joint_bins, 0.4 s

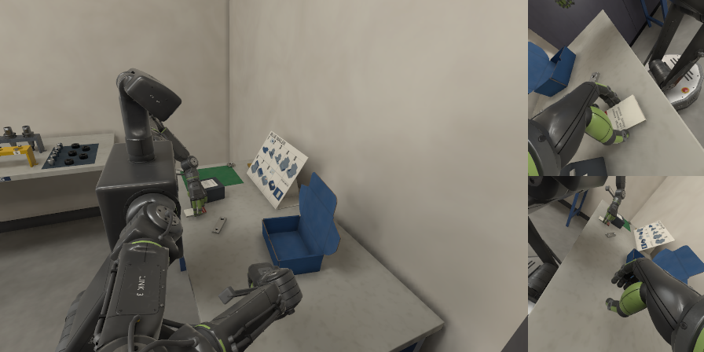R joints 48 99 -63 131 131 -51 -71, 264 -255 966, 1 17 -99, 10 98 17, 31, tips 15 24 124, 21 70 125, 4 70 125, -12 70 122, -28 72 109. L joints 42 107 -95 114 141 -40 -118, 170 403 814, 0 -1 -100, -17 98 -1, 55, tips 15 -9 124, 24 -79 125, 6 -79 125, -10 -40 64, -21 -39 58. Torso joints 431. Base. Camera 96 -727 1569, 30 84 -45, 95 -31 5

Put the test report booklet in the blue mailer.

128 128 128 128 128 128 128 82 128 128 128 128 128 128 128 128 128 128 128 128 128 128 128 128 135 134 134 126 123 134 105 129 127 128 128 128 128 128 129 128 128 128 126 128 128 127 128 128 128 128
